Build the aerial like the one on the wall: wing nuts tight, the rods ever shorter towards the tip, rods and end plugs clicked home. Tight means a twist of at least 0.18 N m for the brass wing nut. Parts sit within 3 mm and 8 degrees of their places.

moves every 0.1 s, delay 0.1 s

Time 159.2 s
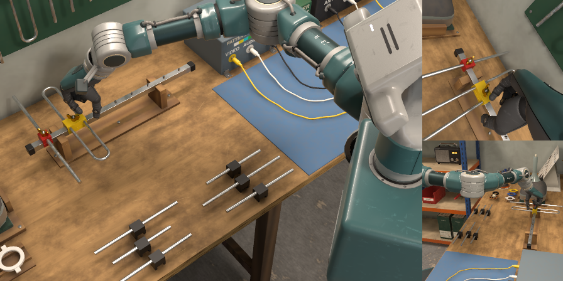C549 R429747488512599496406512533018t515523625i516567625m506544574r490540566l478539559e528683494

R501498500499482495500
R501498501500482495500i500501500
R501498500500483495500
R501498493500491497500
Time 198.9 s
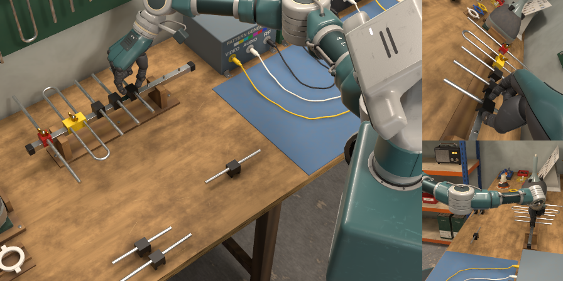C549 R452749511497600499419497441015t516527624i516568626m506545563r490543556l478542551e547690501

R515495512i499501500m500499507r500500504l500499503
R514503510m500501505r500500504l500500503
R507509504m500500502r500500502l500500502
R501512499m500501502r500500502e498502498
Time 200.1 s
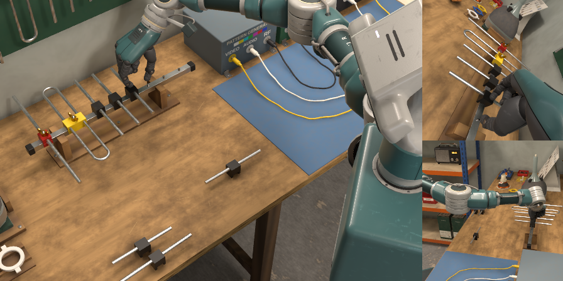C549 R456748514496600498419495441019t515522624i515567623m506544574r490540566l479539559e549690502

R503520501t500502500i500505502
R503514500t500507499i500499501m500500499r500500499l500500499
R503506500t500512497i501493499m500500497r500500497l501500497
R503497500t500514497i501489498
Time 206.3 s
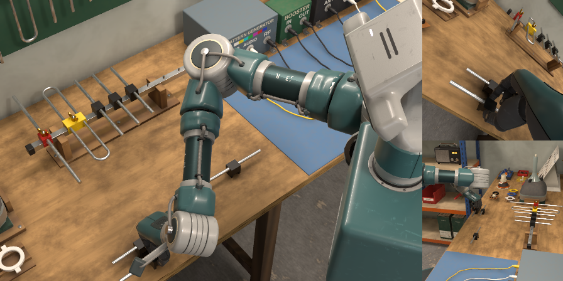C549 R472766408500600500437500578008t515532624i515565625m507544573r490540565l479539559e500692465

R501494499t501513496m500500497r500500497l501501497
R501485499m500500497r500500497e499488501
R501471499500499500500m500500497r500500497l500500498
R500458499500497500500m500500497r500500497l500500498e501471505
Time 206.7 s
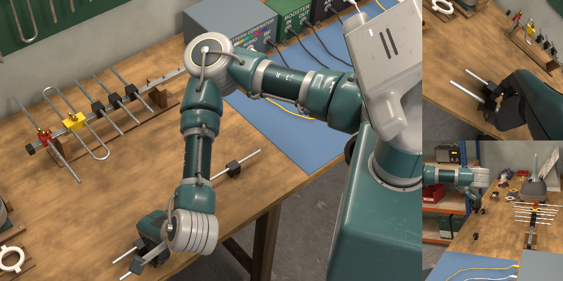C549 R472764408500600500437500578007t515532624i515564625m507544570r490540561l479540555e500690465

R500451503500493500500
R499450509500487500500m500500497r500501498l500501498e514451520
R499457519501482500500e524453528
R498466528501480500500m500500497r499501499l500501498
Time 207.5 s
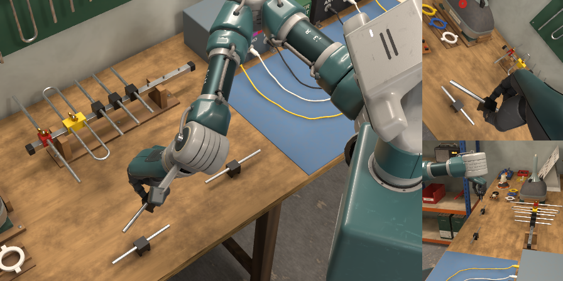C549 R470736424500600500413500550007t515532624i515564625m507544563r490541557l478541551e521667487

R494499556501480500500r500502499
R494500556501480500500e563507527
R494499556500481501500e559506520
R494499556500480501500e552506514
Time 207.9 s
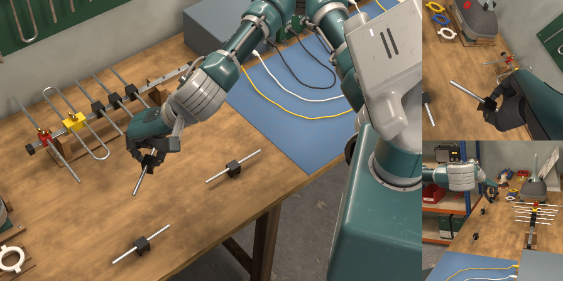C549 R468735447501600500403501524008t515532624i515564625m507545563r490543556l478542551e546670501

R495500556500480500500
R494499556501480500500
R494499555501480501500
R494499555501480501500
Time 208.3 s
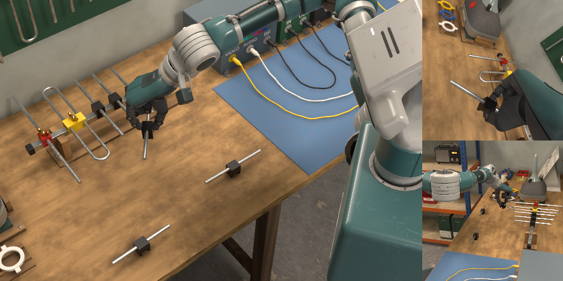C549 R466735470501600499400501497008t515532624i515564625m507545563r490543556l478542551e564672505

R494499555501480501500
R494499555501480500500
R495499555501480500500
R495499554501480500500e477504498
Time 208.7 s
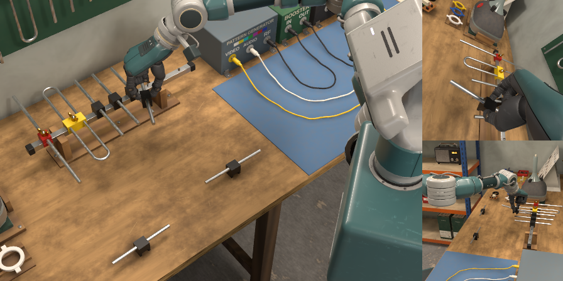C549 R463735493500600500404500470008t515532624i515564625m507545563r490543556l478542551e566675506

R495504550501481500500e473504496
R495512542501482500500
R497519528501485500500
R499520514500490501500
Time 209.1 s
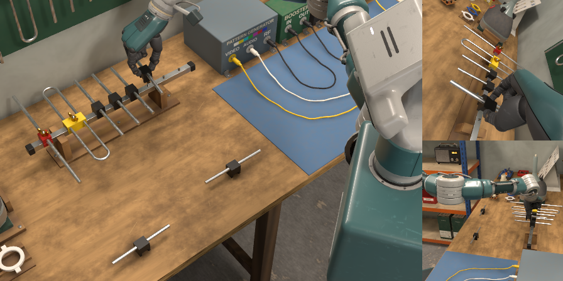C549 R461737514500600500415500447008t515532624i515564625m507545563r490543556l478542551e556677504

R501515503501495501500
R502507500501498500500
hold
hold
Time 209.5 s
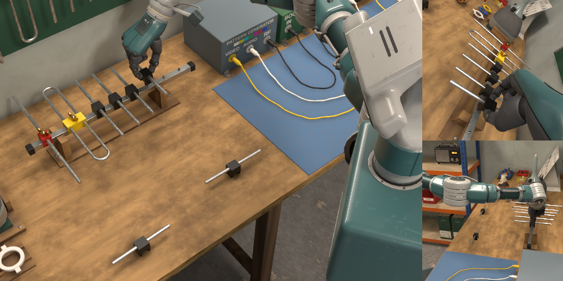C549 R461744518500600500421500438008t515532624i515564625m507545563r490543556l478542551e552680503

hold
R502504499499500501500
R503508499497500503500
R503510500
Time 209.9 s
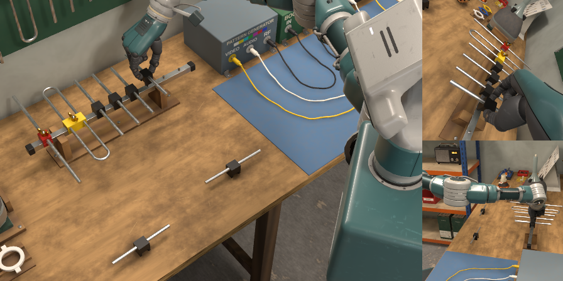C549 R461745517499600499421499438008t515532624i515564625m507545563r490543556l478542551e551681503

R502509500
R501508498
R500506498
R500505498
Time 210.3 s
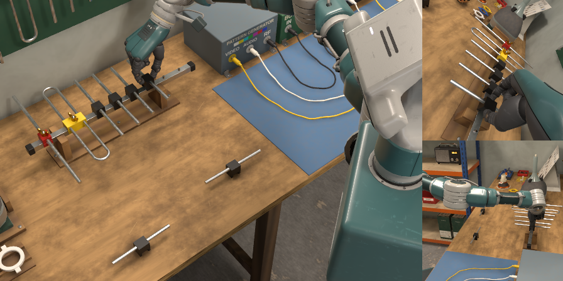C549 R461749518497600497421496438008t515532624i515564625m507545563r490543556l478542551e552683503

R501505499
hold
R501501499
R500501499500500500500
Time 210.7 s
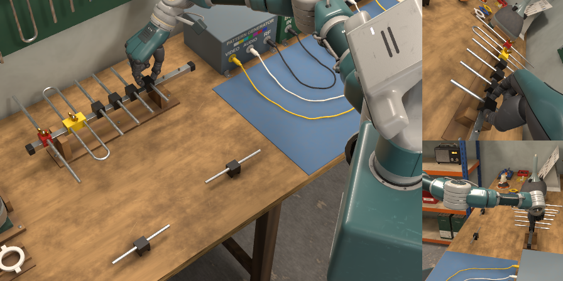C549 R461750518497600497421496438007t515533624i515564625m507545563r490543556l478542551e551684503

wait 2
Rt500506498i501493498
R501500499t499500500i500499500
Rt500499500i500501500
R501499499500500500500t500499500i500502500
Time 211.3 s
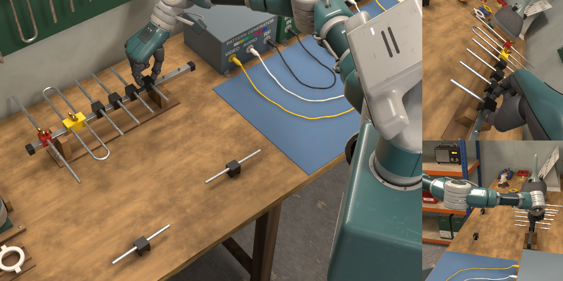C549 R461750518497600497421496438009t515531624i515564625m507545563r490543556l478542551e551684503

R501497499t500498500i500502500
R501495499t500498500i500503500
R502489499502500499500t500493500i500506500m500499504r500498503l500500502
R504486501503500497500i500504500m500498507r500497504l500499503
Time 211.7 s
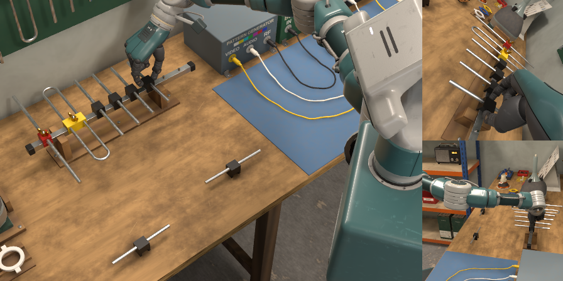C549 R461750518497600497421496438012t515529624i515567625m507545563r490543556l478542551e551684503

R509489506m499499509r500498506l501497504e503492500
R514496511501500499500l501498505
R512504510t500499500m499501504r500500503l500500503
R506509504m500500502r500500502l500500503
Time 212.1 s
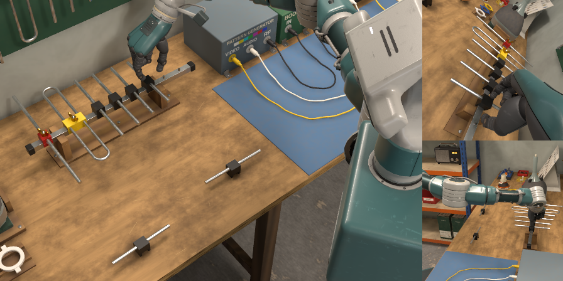C549 R464746521500600500421500438019t515523624i515571625m506543571r490540562l479539555e553681504

R501513499m500500502r500500502
R502518499r500500502l501499502
R502522500i500501501r500500502
R503524501
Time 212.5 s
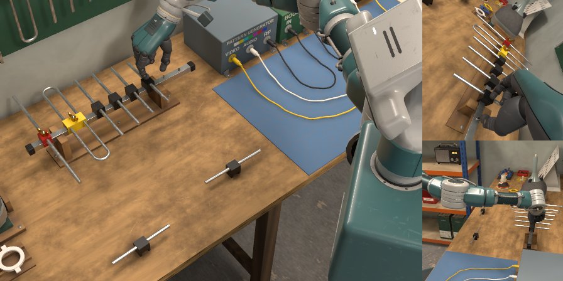C549 R465747521498600499421497438019t515523624i515569624m506543574r490540564l478539558e553683504

R504525501i499504502r500500501
hold
Ri499507503
hold
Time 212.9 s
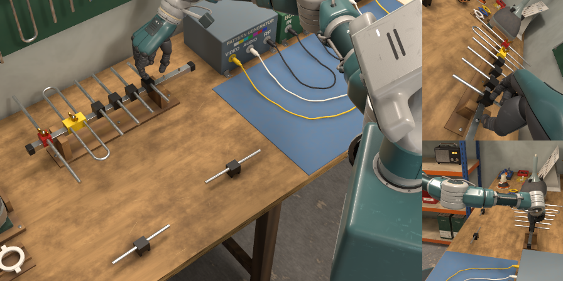C549 R465748521495600498421495439018t515523624i515567623m506543574r490540566l479539559e553684504

Ri499508503
R504521501t500499500i499509503
R503515501i499510503
R503508501i499510503
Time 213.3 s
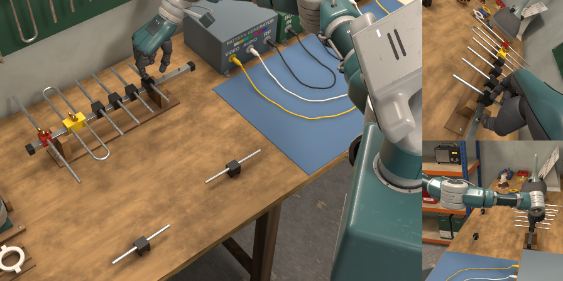C549 R465748521495600497421495439019t515523624i515568624m506543574r490540566l479539559e553684504

R502499500i499510502
R501489499
R500480497
R505476492502496499500i500497499
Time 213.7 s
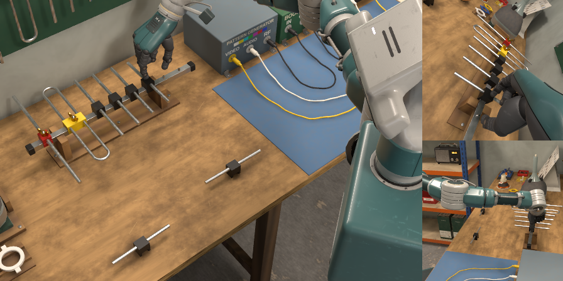C549 R466746522499600499421498438024t515522624i515578627m506543574r490540566l479539559e554683504

R513481484501489500500i500494499
R519490477501483500500i500494498
R522496473500480500500i500496499
R524499471500479499500
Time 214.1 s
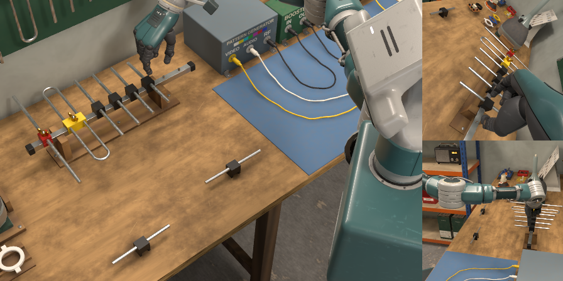C549 R469739517499600500430500428022t515522624i515574626m506543574r490540566l479539559e558680505

R525500470500480499500
R525500470500480499500
R524500471500480500500
R524500471500479500500
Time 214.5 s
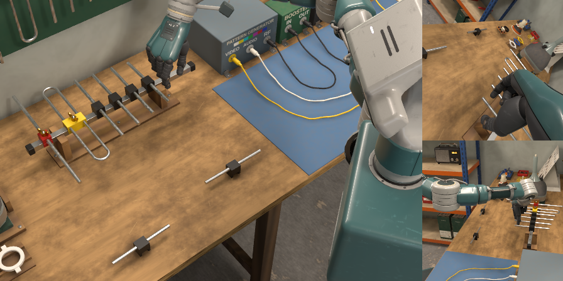C549 R479739506500600501453501412022t515522624i515572625m506543574r490540566l479539559e564680505

R524500471500480500500
R524500471499480499500
R524500471499480499500
R524500471500480500500
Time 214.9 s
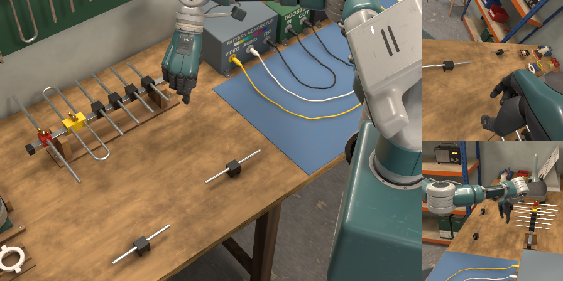C549 R488739494500600500480500402022t515522624i515572625m506543574r490540566l479539559e569681506

R524500471500480500500
R524500471500480499500
R524500470500480499500
R524500470500479500500
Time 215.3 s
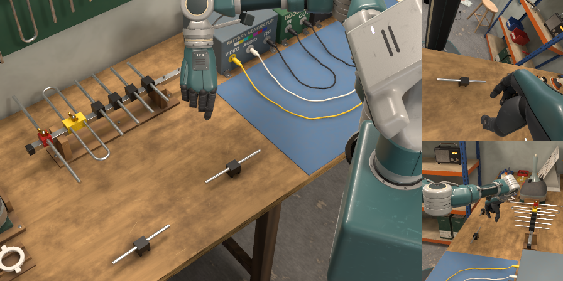C549 R498739483500600500508500400022t515522624i515572625m506543574r490540566l479539559e572681506

R524500471500479500500
R522504473500480500500
R520512475500480499500
R516525480500481499500
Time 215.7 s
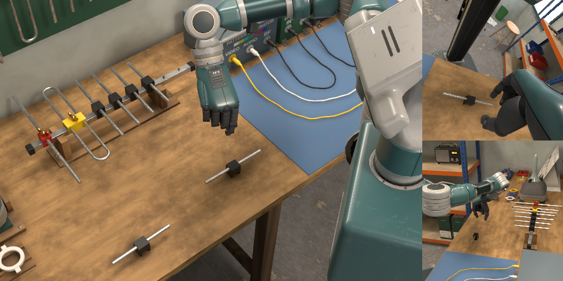C549 R507739472499600500537501407022t515522624i515572625m506543574r490540566l479539559e573681506

R511536486500482500500
R507539492500486500500e483497500
R504531496500490500500
R501518499500495500500
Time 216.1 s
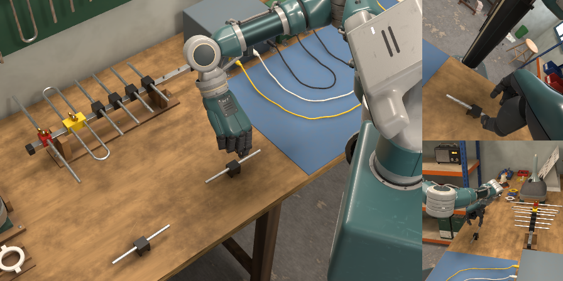C549 R512752465500600500559500419022t515522624i515572625m506543574r490540566l479539559e568683506

R501509498
hold
R500499499
hold
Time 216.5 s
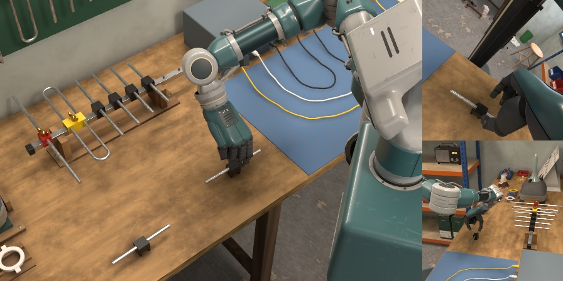C549 R512757465500600500562500422022t515522624i515572625m506543574r490540566l479539559e565683506

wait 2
R500506499500501500500
R500512499500503500500
R500517499
R500517499501502500500
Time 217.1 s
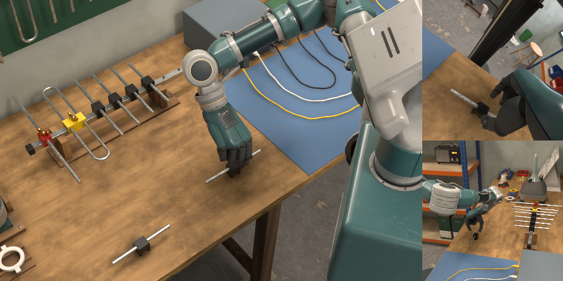C549 R512760465500600500561499421022t515522624i515572625m506543574r490540566l479539559e565683506

R500515498
R500511498
R500506499500500501500
hold
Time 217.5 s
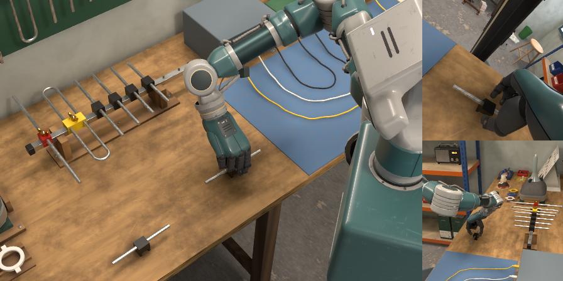C549 R512766465501600500559500420022t515522624i515572625m506543574r490540566l479539559e563685505

hold
hold
Rt500502500i500498500
Rt500504500i500495500
hold
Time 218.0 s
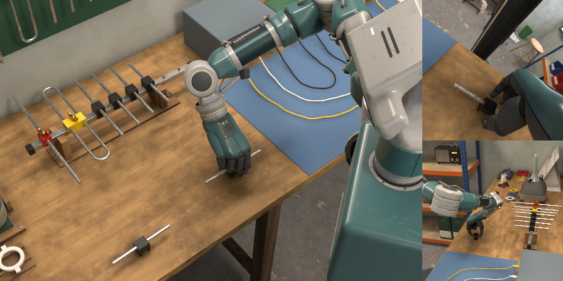C549 R512766465500600500559500419021t515522624i515572625m506543574r490540566l479539559e564685505

Rt500504500i500495500
Rt500504500i500495500
Ri500495500
Rt500504500i500495500
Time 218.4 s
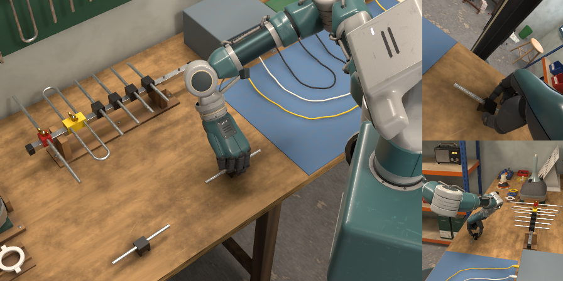C549 R512766465500600500559500419013t515527624i515566625m506543574r490540566l479539559e564685505

Rt500504500i500495500
Rt500501500i500497500
R501500499t500504499i501495498
Rt501509497i502490496m500500497r500500497l500501498
Rt501514496i502486495l501500497
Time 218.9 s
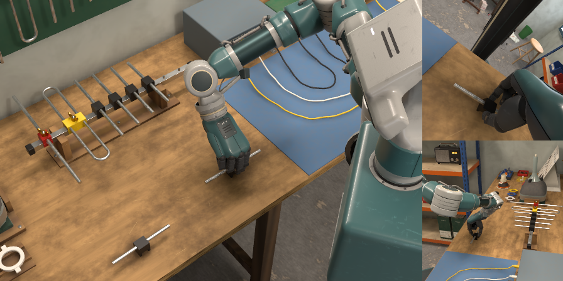C549 R512766465500600500559500419010t515529624i515563626m506543574r490540566l479539559e564685505

R501498499i502488496m500500497r500500497l501500497
R501489499t501514496i502488496m500500497r500500497l501501497
R500476499m500500497r500500497l501500498
R500461499500503500500m500500497l500500498
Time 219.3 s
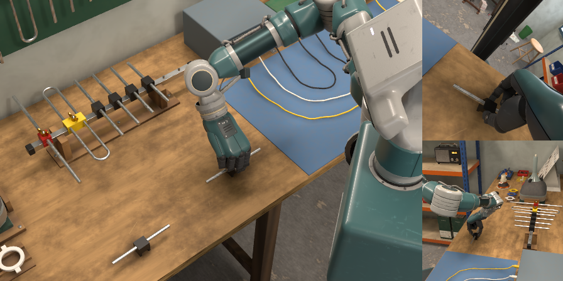C549 R512765465500600500559500419008t515530624i516561625m506544571r490540562l479539556e564685505

R500451499500507500500m500500497r500501497l500500498e515487502
R498450503500513500500e518487502
R495455507499517500500m500500497r500501497l500501498e518491500
R491464513499520500500e516495500
